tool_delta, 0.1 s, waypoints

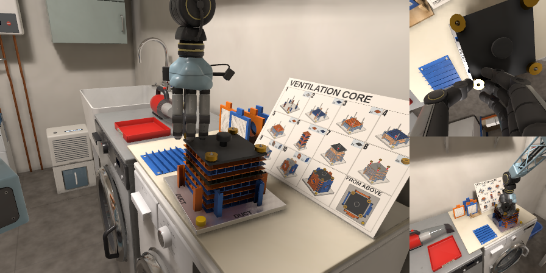R -30 224 631, 0 100 0, 8 0 -100, 22, tips 0 -21 175, 30 15 176, 0 24 178, -30 15 176. Base. Camera 402, 1 36 93, 100 -3 0

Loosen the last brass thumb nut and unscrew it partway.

R497502500500500414486t500510496i500500500m500491497r500500500 B500500500
